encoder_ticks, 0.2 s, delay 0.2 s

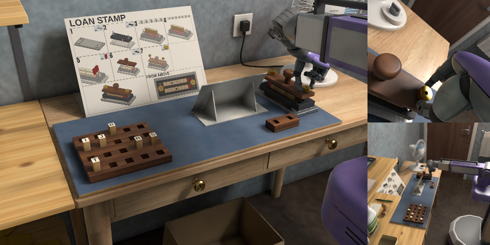R joints 7 82 98 -37 -81 90, 632 -178 97, -1 1 -100, -2 -100 -1, 8, tips 15 27 121, 15 67 122, 7 32 70, -7 29 65, -17 31 56. Torso joints 635. Base. Camera -188 558 566, 80 -33 -50, -38 -93 1
2126,2985,98,1628,1131,3068,8,15,27,121,15,67,122,7,32,70,-7,29,65,-17,31,56,635,0,0,2048

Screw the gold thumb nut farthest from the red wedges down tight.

2205,2973,27,1820,1488,2439,10,15,24,121,15,68,123,7,32,70,-7,29,65,-16,31,56,635,0,0,2048
